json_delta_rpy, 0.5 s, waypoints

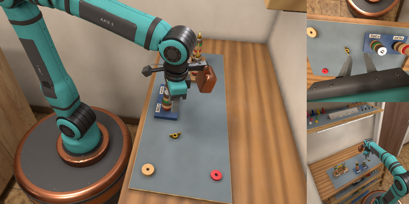R 494 -127 123, 0 1 -100, -26 97 1, 35. Camera 496 -712 712, -8 70 -71, 99 12 0

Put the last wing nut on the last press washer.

{"arm": {"position": {"x": 15.3, "y": -49.2, "z": -66.7}, "rotation": {"roll": -0.4, "pitch": -0.1, "yaw": 0.0}}}
